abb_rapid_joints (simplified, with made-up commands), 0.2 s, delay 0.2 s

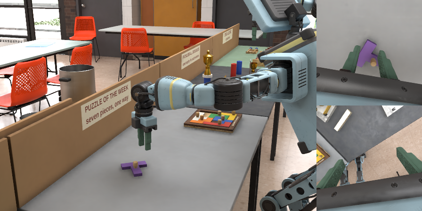R joints 7 138 38 89 133 -93 27, 489 -342 369, 0 0 -100, 0 -100 0, 110. L joints 115 94 -87 79 91 -86 -120, 372 693 81, -1 0 -100, -97 26 1, 38. Torso joints 339. Base. Camera -573 1619 661, 65 -69 -31, -73 -68 -1
T_ROB_R: MoveAbsJ [7.2,138.4,38.0,88.8,132.9,-93.4,26.6], v10, fine, tool0;
T_ROB_R: g_MoveTo 110.0;
T_ROB_L: MoveAbsJ [114.7,93.6,-87.3,78.8,91.3,-86.3,-119.7], v10, fine, tool0;
T_ROB_L: g_MoveTo 38.4;
Set_torso [338.8];
Set_base [0.0,0.0,0.0];

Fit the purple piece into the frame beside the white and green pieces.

T_ROB_L: MoveAbsJ [112.6,90.2,-86.6,63.1,92.6,-85.1,-132.7], v400, fine, tool0;
Set_base [-0.1,0.0,0.0];
